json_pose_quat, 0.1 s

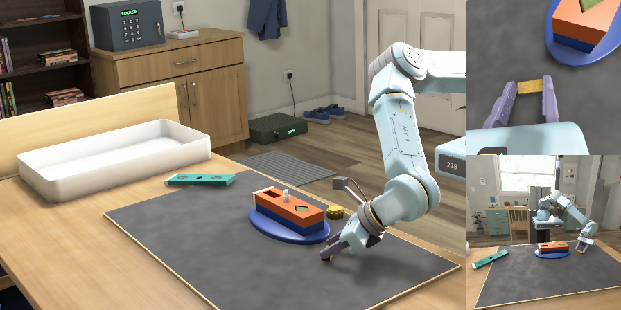R 725 86 832, 44 -67 -60, -84 -55 0, 41. Camera 1510 968 1437, -51 -80 -33, -82 56 -8
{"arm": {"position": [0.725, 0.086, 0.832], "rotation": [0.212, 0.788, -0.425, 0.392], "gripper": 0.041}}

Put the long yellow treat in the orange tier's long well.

{"arm": {"position": [0.725, 0.086, 0.836], "rotation": [0.210, 0.789, -0.422, 0.393], "gripper": 0.039}}
